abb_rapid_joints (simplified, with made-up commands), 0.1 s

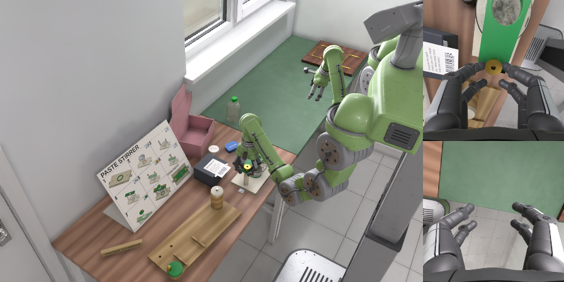R joints 45 -12 51 95 62 -150 89, 386 -501 269, 24 -24 -94, 27 -91 30, 66, tips 19 -41 147, 18 41 147, -18 41 147, -18 -41 146. L joints -25 8 15 90 117 151 154, 459 18 129, 0 0 -100, -98 -20 0, 27, tips 18 21 147, 18 -21 147, -18 -19 147, -18 18 147. Torso joints 789. Base. Camera -28 1017 1275, 41 -62 -67, -83 -56 0
T_ROB_R: MoveAbsJ [45.0,-12.3,50.7,95.2,62.3,-150.3,89.2], v10, fine, tool0;
T_ROB_R: g_MoveTo 66.3;
T_ROB_R: Set_thumb [18.5,-41.1,146.5];
T_ROB_R: Set_index [18.4,41.2,146.9];
T_ROB_R: Set_middle [-18.4,41.3,146.6];
T_ROB_R: Set_ring [-18.4,-41.2,146.5];
T_ROB_L: MoveAbsJ [-25.3,8.3,15.3,90.4,117.3,151.1,154.0], v10, fine, tool0;
T_ROB_L: g_MoveTo 26.8;
T_ROB_L: Set_thumb [18.3,21.3,146.9];
T_ROB_L: Set_index [18.4,-21.5,146.8];
T_ROB_L: Set_middle [-18.4,-19.4,146.6];
T_ROB_L: Set_ring [-18.4,18.2,146.5];
Set_torso [789.1];
Set_base [0.0,0.0,0.0];

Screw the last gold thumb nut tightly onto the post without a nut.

T_ROB_R: g_MoveTo 66.1;
T_ROB_R: Set_thumb [18.5,-41.2,146.5];
T_ROB_R: Set_index [18.4,41.4,146.8];
T_ROB_R: Set_middle [-18.4,41.6,146.7];
T_ROB_R: Set_ring [-18.4,-41.5,146.5];
T_ROB_L: MoveAbsJ [-25.0,8.1,17.6,87.7,118.5,149.7,136.9], v150, fine, tool0;
T_ROB_L: g_MoveTo 0.0;
T_ROB_L: Set_thumb [18.3,1.2,138.9];
T_ROB_L: Set_index [18.4,5.4,134.9];
T_ROB_L: Set_middle [-18.4,4.1,135.1];
T_ROB_L: Set_ring [-18.4,-6.3,134.5];
